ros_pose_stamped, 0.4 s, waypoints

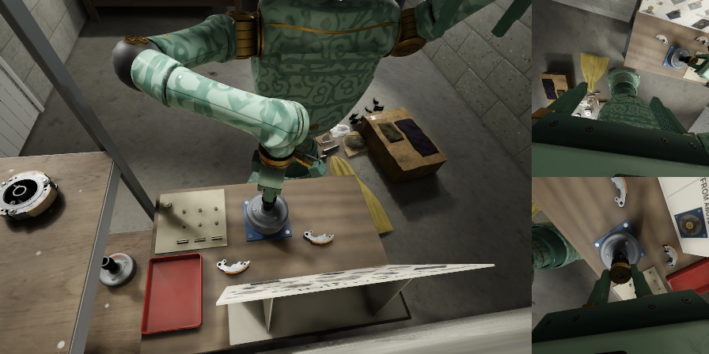R 477 -202 1012, 0 -1 -100, 95 -33 0, 35. L 374 139 1322, 3 -1 -100, 0 -100 1, 110. Base. Camera 781 -286 1527, -55 12 -83, 14 99 6
right_pose: {position: {x: 0.4766, y: -0.2016, z: 1.0125}, orientation: {x: 0.814, y: 0.580, z: -0.002, w: 0.003}}
right_gripper: {position: 0.0351}
left_pose: {position: {x: 0.3736, y: 0.1390, z: 1.3217}, orientation: {x: 1.000, y: 0.002, z: 0.013, w: 0.004}}
left_gripper: {position: 0.1100}
base: {forward: 0.0000, left: 0.0000, turn_left: 0.000}

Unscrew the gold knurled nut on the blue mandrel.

right_pose: {position: {x: 0.4763, y: -0.2030, z: 1.0120}, orientation: {x: 0.471, y: 0.882, z: -0.006, w: 0.003}}
right_gripper: {position: 0.0004}
left_pose: {position: {x: 0.3735, y: 0.1388, z: 1.3212}, orientation: {x: 1.000, y: 0.002, z: 0.013, w: 0.004}}
base: {forward: 0.0003, left: 0.0002, turn_left: 0.000}
